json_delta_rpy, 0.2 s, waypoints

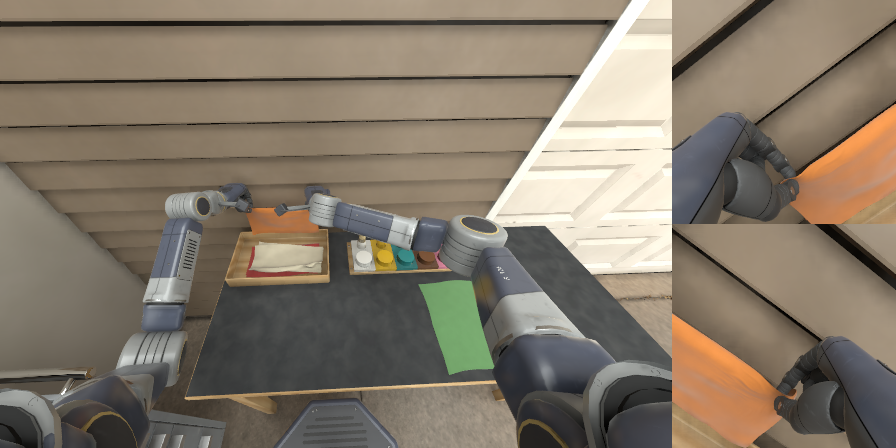R 669 59 170, 33 12 -94, 94 10 34, 0, tips 13 48 122, 16 61 124, 7 45 63, -10 43 56, -22 42 51. L 676 260 182, 33 -12 -94, -94 10 -34, 0, tips 15 -38 123, 17 -52 124, 7 -45 62, -10 -43 56, -22 -42 51. Base. Camera 115 -2 672, 69 -3 -72, -4 -100 0

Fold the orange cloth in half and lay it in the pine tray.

{"right": {"position": {"x": 0.0, "y": 0.0, "z": -8.0}, "rotation": {"roll": 0.0, "pitch": 0.2, "yaw": 0.0}, "thumb": {"thumb_x": 4.1, "thumb_y": 10.8, "thumb_z": -4.7}, "index": {"index_x": 0.6, "index_y": -8.1, "index_z": -2.8}, "middle": {"middle_x": -0.1, "middle_y": -0.5, "middle_z": 0.4}, "ring": {"ring_x": -0.3, "ring_y": -0.5, "ring_z": 0.1}, "little": {"little_x": 1.0, "little_y": -1.7, "little_z": 1.5}}, "left": {"position": {"x": 0.0, "y": 0.0, "z": -10.0}, "thumb": {"thumb_x": 1.3, "thumb_y": -11.2, "thumb_z": -4.0}, "index": {"index_x": 1.6, "index_y": 9.8, "index_z": -4.7}, "ring": {"ring_x": -0.2, "ring_y": 0.3, "ring_z": 0.0}, "little": {"little_x": 0.9, "little_y": 1.3, "little_z": 1.2}}, "base": {"forward": 0.2, "left": 0.2, "turn_left": 0.0}}
